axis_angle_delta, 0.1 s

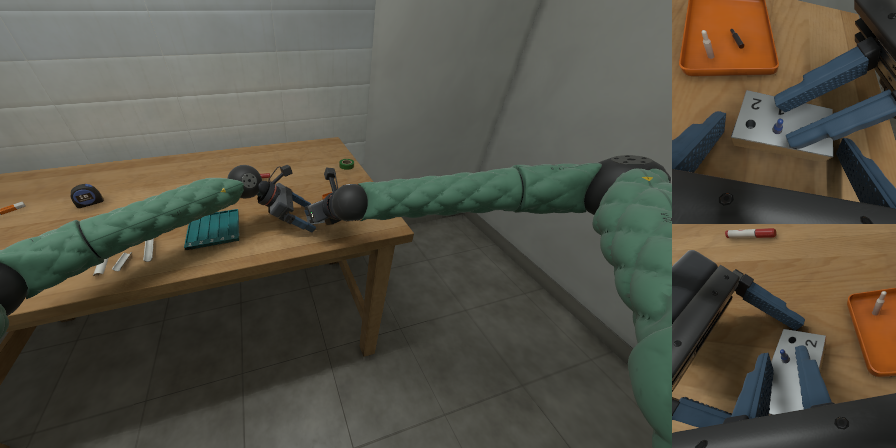R 810 -24 45, 71 41 -57, 50 -87 0, 24. L 814 -8 23, 5 -76 -64, -100 -7 0, 110. Camera 150 -10 521, 77 -10 -63, -12 -99 0

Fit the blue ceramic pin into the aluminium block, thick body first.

right position: -1.4 -0.8 1.9
left position: -0.1 1.7 2.0; rotation: 0.44 -0.80 0.40 0.1
